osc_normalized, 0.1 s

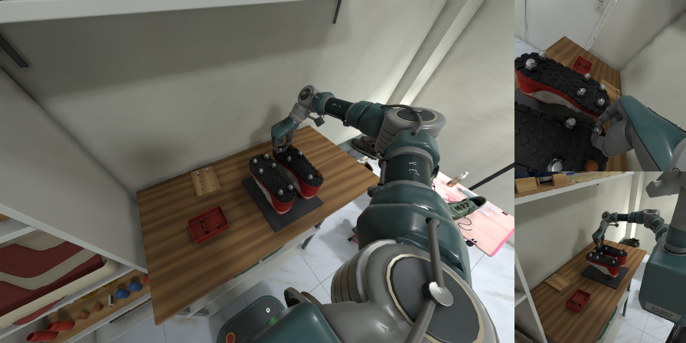R 539 -399 193, -1 -1 -100, 22 97 -1, 4, tips 16 33 124, 17 59 125, 6 45 63, -10 42 56, -22 41 51. Base. Head -30 49. Camera 120 -46 679, 57 -33 -76, -50 -87 0

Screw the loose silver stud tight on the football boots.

[-0.002, 0.004, 0.002, 0.004, 0.009, -0.063, 1.00, 0.000, 0.000, 0.000, 0.000, 0.000, 0.000, 0.000, 0.000, 0.000, 0.000, 0.000, 0.000, 0.000, 0.000, 0.000, 0.000, 0.000, 0.000, 0.000, 0.000]
